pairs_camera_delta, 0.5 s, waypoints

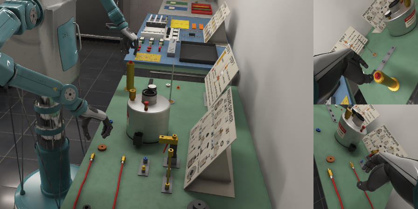R -224 114 1199, -6 88 48, 91 -15 39, 40, tips 15 19 124, 24 74 125, 6 74 125. L -146 -299 1852, -2 89 46, -90 -22 37, 14, tips 16 -26 124, 15 -68 125, 6 -43 74. Base. Camera 868, 6 -88 -48

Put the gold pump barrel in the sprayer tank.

R: position x=+0 y=+0 z=+0 grip=+1 thumb thumb_x=+0 thumb_y=-1 thumb_z=+0 | L: position x=+0 y=-2 z=-1 rotation rx=-0.1 ry=+0.0 rz=+0.0 grip=+10 thumb thumb_x=-1 thumb_y=+9 thumb_z=+2 index index_x=+0 index_y=-11 index_z=+2 middle middle_x=-1 middle_y=-1 middle_z=+10
